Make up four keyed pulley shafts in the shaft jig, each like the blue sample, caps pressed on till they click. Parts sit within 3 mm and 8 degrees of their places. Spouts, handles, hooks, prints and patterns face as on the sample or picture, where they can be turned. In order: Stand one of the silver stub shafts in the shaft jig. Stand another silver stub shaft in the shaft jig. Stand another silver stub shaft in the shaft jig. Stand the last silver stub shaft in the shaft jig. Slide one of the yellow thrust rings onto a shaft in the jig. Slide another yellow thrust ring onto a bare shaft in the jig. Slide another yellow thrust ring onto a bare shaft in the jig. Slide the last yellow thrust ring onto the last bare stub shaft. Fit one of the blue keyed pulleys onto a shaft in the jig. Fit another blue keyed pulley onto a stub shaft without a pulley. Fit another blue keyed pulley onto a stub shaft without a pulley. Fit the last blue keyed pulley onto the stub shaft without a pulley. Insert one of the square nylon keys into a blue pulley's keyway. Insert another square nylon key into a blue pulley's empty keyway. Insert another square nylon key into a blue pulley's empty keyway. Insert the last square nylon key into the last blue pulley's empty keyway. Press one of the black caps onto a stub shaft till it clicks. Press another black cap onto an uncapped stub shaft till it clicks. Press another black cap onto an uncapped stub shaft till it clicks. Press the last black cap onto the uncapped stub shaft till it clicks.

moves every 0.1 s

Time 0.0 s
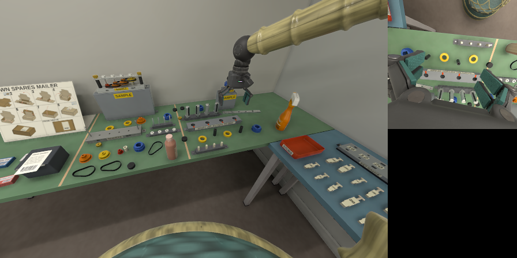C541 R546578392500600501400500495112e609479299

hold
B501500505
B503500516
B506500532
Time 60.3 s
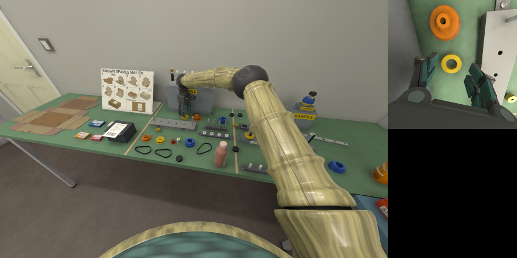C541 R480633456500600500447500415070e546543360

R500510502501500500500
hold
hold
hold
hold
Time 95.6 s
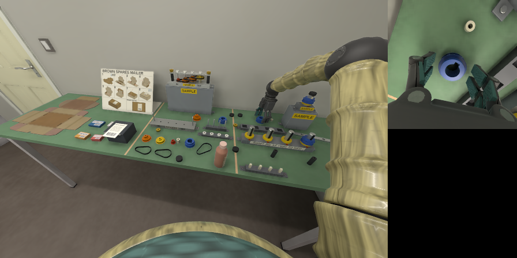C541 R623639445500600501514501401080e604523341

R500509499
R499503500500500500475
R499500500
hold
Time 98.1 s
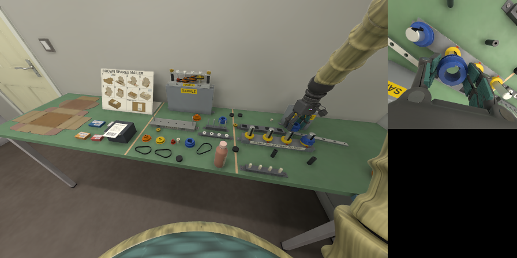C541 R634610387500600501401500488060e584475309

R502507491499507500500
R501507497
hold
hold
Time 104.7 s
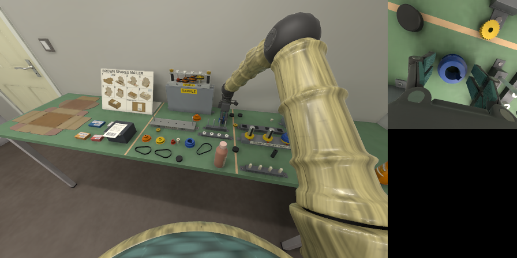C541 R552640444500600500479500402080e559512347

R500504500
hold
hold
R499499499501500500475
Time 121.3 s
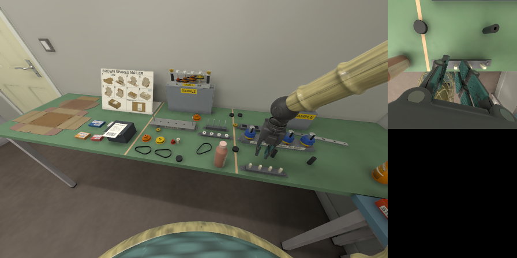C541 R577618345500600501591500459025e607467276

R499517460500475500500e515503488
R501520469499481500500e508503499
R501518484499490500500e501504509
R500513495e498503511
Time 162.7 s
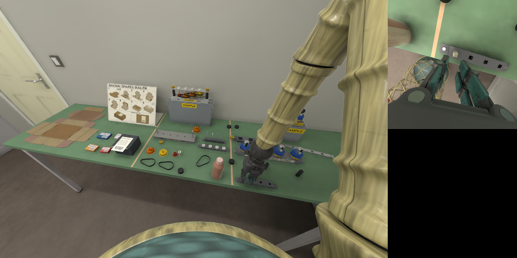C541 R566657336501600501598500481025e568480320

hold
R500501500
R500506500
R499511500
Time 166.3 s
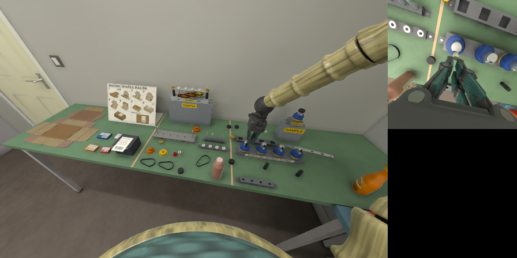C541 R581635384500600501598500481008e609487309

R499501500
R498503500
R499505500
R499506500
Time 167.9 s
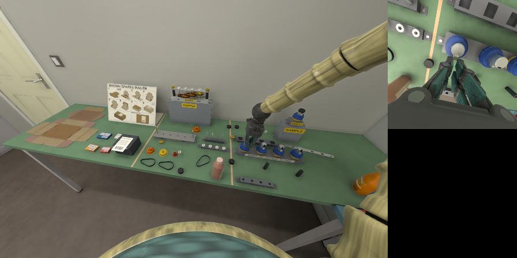C541 R581644384500600501598500481008e608491315

R500505500
R500506500
R499506500
R499506500
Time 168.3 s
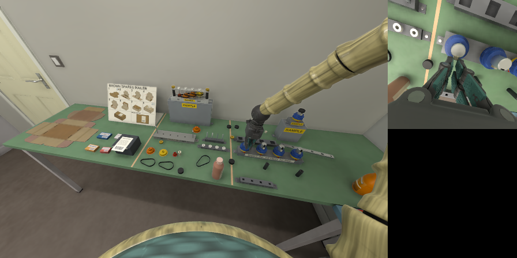C541 R581646384500600501598500481008e607492317

R500505500
R500505500
R499505500
R499506500
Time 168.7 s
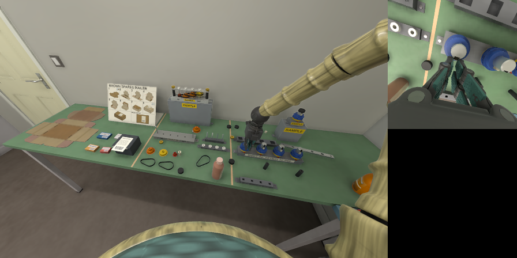C541 R581648384500600501598500481008e607493318

R500506500
R500505500
R500504500
hold
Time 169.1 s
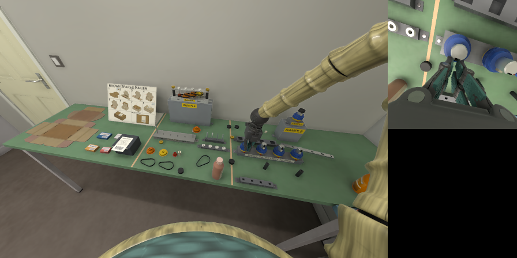C541 R581651384500600501598500481008e606495320

hold
hold
R499501500
R499503500500500500517
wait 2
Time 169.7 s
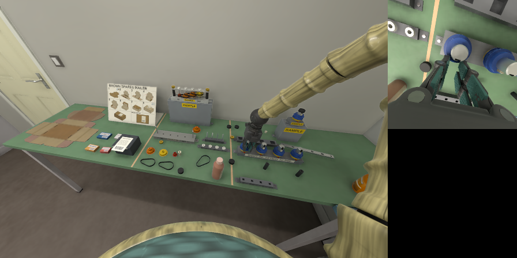C541 R581652384500600501598500481022e606495320

hold
R500498500
R499489500
R496479500
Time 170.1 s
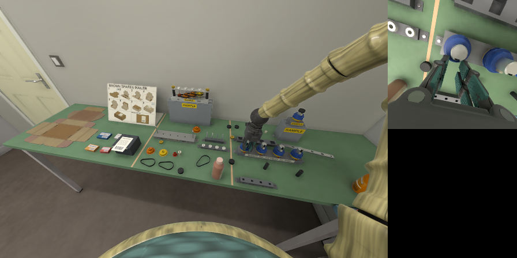C541 R581651384500600501598500481025e607494319

R485476502
R471479503500500500528
R458485505
R449490505
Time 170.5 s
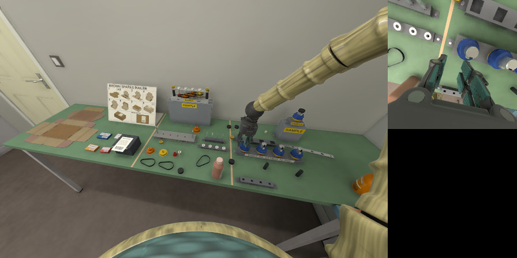C541 R570641386500600501598500481046e600489318

R446495503
R444498501500501500500e459495513
R444499498e457496512
R445500495e459496510
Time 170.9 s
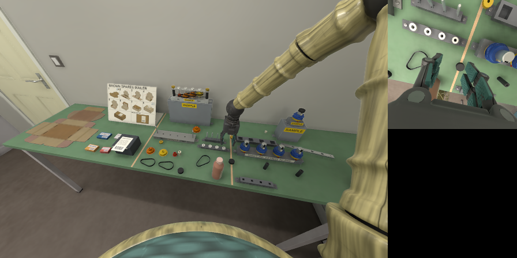C541 R546640386501600501598500480053e582486323

R445502491e460497508
R446504489e460499507
R447506487e459500506
R448509484500501501500e457501506
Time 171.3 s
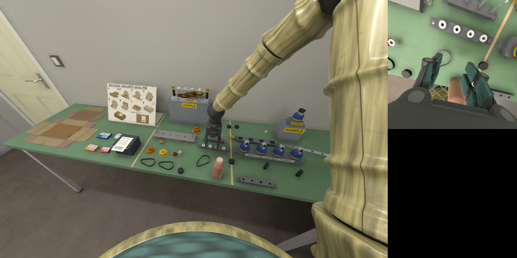C541 R522641382501600501598500480053e563485326

R448511481e456502505
R450511479e456502503
R452512476e456503500
R453514474e455505499
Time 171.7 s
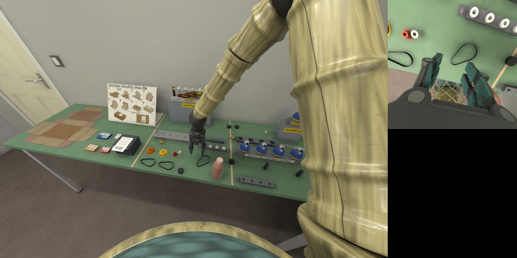C541 R500647373500600501598500479053e543486327

R456520474e454509500
R460525475e453512502
R466530476
R473531479
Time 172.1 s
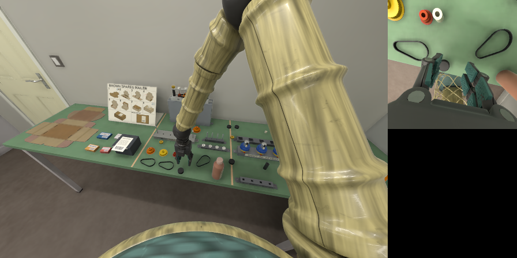C541 R482657362500600501598500479053e522492328

R483526487
R492518493
R498508497
hold
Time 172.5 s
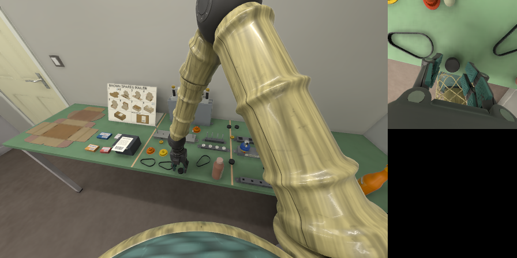C541 R477666358500600501598500479053e513497329

hold
R500507500
R499514500
R499515499
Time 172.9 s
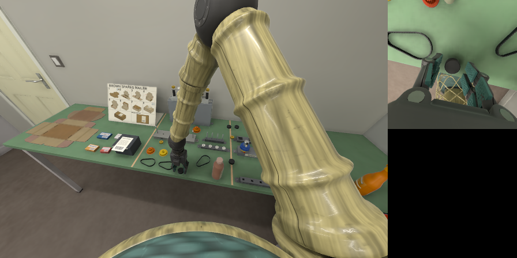C541 R477669358500600501598501479053e512499331

R500511500
R500507499
R500503500
R500501500
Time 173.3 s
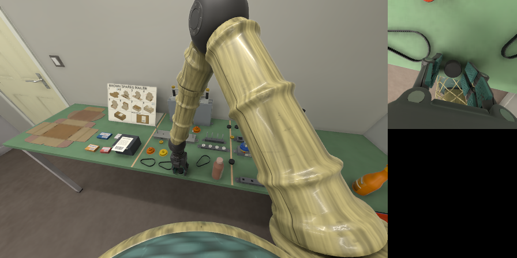C541 R477672358500600501598501479053e510502332

R500500500500500500460
R500500500500500500460
R500500500500500500460
R500500500500500500460
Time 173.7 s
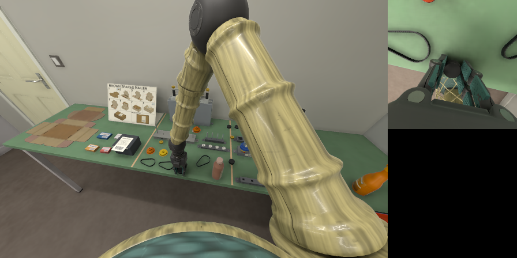C541 R477672358500600501598501479034e510502332

R500498500
R501489500
R505478501
R515468505500501500500
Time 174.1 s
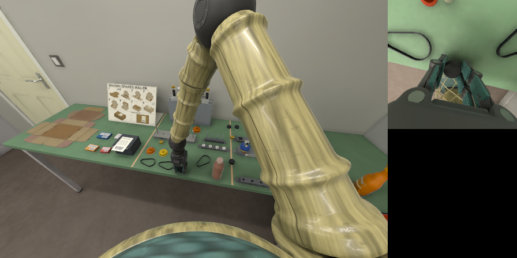C541 R478667358500600501598501479034e513498330

R526463509
R535462512499502500500
R540466514499502500500e549477490
R545473515500502500500e547482491
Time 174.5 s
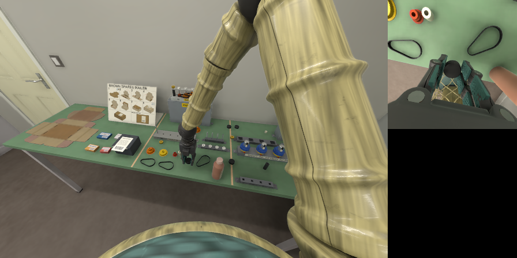C541 R490653362499600501597501477034e533487326

R548480516500502499500e546488495
R550486518500502499500e545492497
R552490519500503499500e544496497
R552491518500503500500e543497497
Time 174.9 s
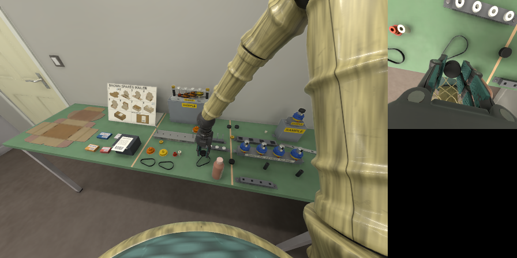C541 R514644370499600501596501473034e554483324

R552490518500502500500e543498495
R552491518500502499500e542500494
R551492518500503499500e540502494
R552493518500503499500
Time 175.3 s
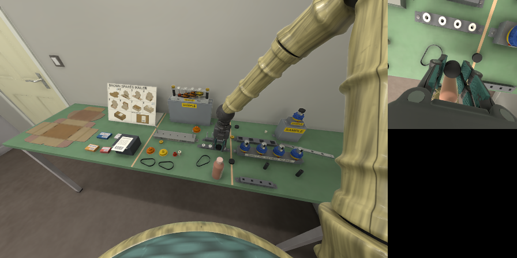C541 R537640378499600500595501470034e574483322

R552494518500503499500
R552496518
R553498518501502499500
R553500519501503499500
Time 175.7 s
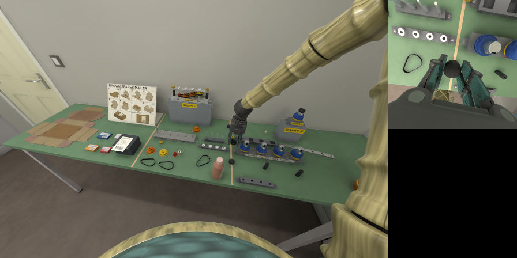C541 R560639386500600501594501466034e592486319

R550501518500503500500
R545502516500502500500
R537503513
R523506508500501499500
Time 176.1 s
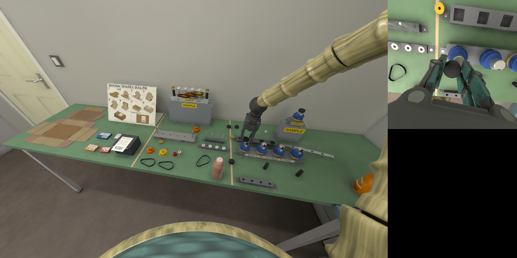C541 R580640393499600500593501463034e606492317

R509509504
R501507501
hold
hold
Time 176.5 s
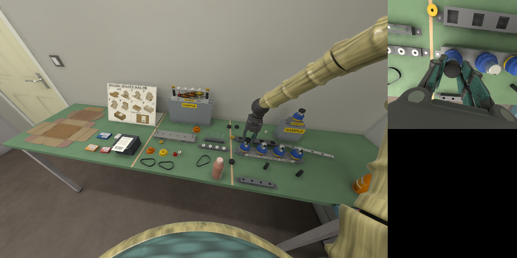C541 R583643394500600500593500463034e607494319

hold
hold
R499501500
R499503500
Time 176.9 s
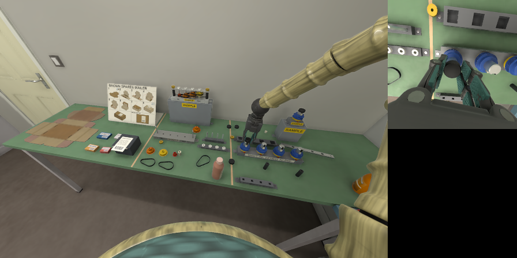C541 R583643394500600500593500463034e607494319

R499505500
R499505500e495501504
R500505500
R500505500
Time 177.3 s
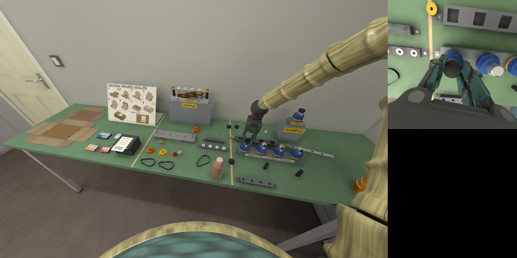C541 R583645394500600500593500463034e605495321

R500505499
hold
hold
hold
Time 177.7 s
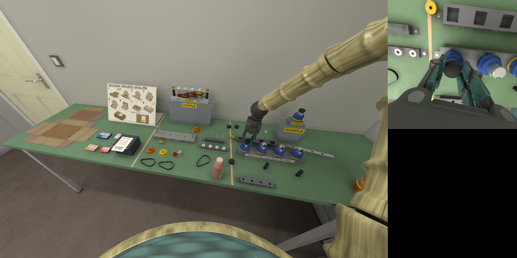C541 R583646394500600501593500463034e605495321

R500505500
R500511500
R500510500
R500511500
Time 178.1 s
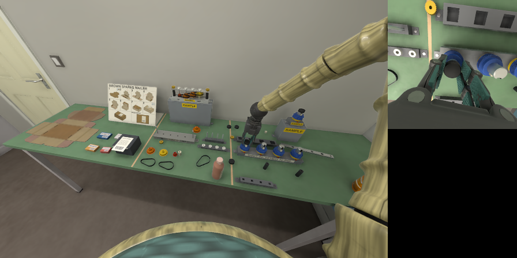C541 R583647395500600501593500463034e605496323

hold
R500512500500500500500
hold
hold
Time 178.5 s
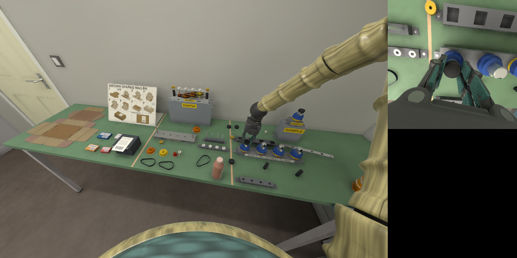C541 R583647395500600501593500463034e605496323

R500506500
R500502500500500500519
R500501500
R500499500500500500500
